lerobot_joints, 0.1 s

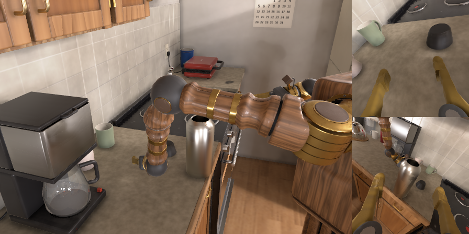R joints 74 43 95 125 43 19 28, 427 43 272, 32 91 -25, 95 -30 11, 100. L joints 106 40 6 89 129 -42 -5, 589 407 59, 86 -18 -47, -24 -97 -8, 90. Torso joints 569. Camera -250 702 657, 81 -40 -43, -45 -89 -1
{"right_j1.pos": 74.1, "right_j2.pos": 43.2, "right_j3.pos": 94.6, "right_j4.pos": 125.3, "right_j5.pos": 42.7, "right_j6.pos": 19.2, "right_j7.pos": 28.2, "right_grip.pos": 100, "left_j1.pos": 105.9, "left_j2.pos": 40.4, "left_j3.pos": 5.7, "left_j4.pos": 89.4, "left_j5.pos": 128.8, "left_j6.pos": -42.4, "left_j7.pos": -5.2, "left_grip.pos": 90, "t1.pos": 569.5}

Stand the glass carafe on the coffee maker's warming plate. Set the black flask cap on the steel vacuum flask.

{"right_j1.pos": 56.0, "right_j2.pos": 34.2, "right_j3.pos": 104.7, "right_j4.pos": 123.7, "right_j5.pos": 21.7, "right_j6.pos": 31.3, "right_j7.pos": 35.7, "right_grip.pos": 100, "left_j1.pos": 107.1, "left_j2.pos": 36.4, "left_j3.pos": 7.5, "left_j4.pos": 85.9, "left_j5.pos": 118.1, "left_j6.pos": -31.6, "left_j7.pos": 4.7, "left_grip.pos": 95, "t1.pos": 569.3}
